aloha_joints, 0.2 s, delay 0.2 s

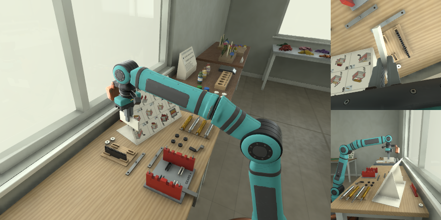R joints 1 14 68 0 98 14, 792 -19 239, 0 0 -100, 27 96 0, 7. Base. Camera 358 576 740, 34 -78 -53, -90 -43 6
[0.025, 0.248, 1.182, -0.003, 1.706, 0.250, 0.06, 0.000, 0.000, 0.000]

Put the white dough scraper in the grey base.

[0.005, 0.043, 1.437, -0.003, 1.655, 0.795, 0.00, 0.000, 0.000, 0.000]
